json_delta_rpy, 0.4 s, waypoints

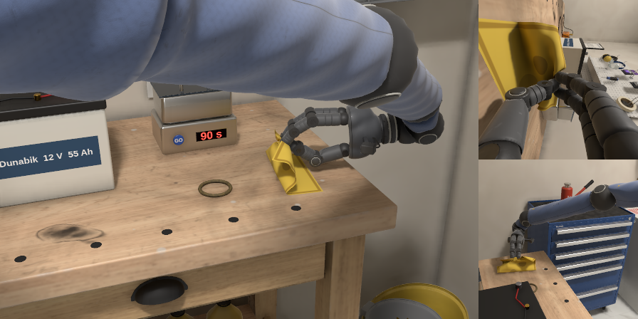R 930 -124 75, -45 89 -10, -4 9 99, 0, tips 0 -9 176, 15 3 178, -15 2 176. Camera -76 -536 546, 80 42 -43, 46 -89 -2

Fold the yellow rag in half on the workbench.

{"arm": {"position": {"x": 11.7, "y": -12.0, "z": -4.3}, "rotation": {"roll": 0.9, "pitch": 0.8, "yaw": 0.1}, "thumb": {"thumb_x": 0.0, "thumb_y": 8.3, "thumb_z": -3.4}, "index": {"index_x": 0.0, "index_y": -8.3, "index_z": -3.6}, "middle": {"middle_x": 0.0, "middle_y": -3.9, "middle_z": -1.7}}}
